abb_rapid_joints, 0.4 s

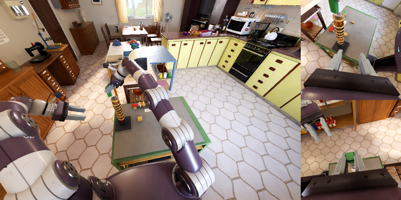R joints -20 51 3 36 -136 -76 -75, 571 158 425, 0 71 -70, 100 0 0, 23. L joints 38 11 38 68 -138 -87 -124, 442 300 370, 19 -70 -69, -96 -27 1, 52. Torso joints 715. Base. Camera 23 -14 834, 69 -14 -71, -19 -98 0
T_ROB_R: MoveAbsJ [-20.2,50.5,3.1,35.7,-136.4,-76.0,-75.1], vmax, fine, tool0;
T_ROB_R: g_MoveTo 23.1;
T_ROB_L: MoveAbsJ [38.1,10.5,37.8,67.8,-138.3,-86.9,-123.8], vmax, fine, tool0;
T_ROB_L: g_MoveTo 51.8;
Set_torso [715.1];
Set_base [0.0,0.0,0.0];

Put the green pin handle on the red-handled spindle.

T_ROB_R: MoveAbsJ [-19.2,48.3,4.6,38.1,-136.0,-75.5,-77.0], vmax, fine, tool0;
T_ROB_R: g_MoveTo 16.2;
Set_base [0.1,-0.1,0.0];
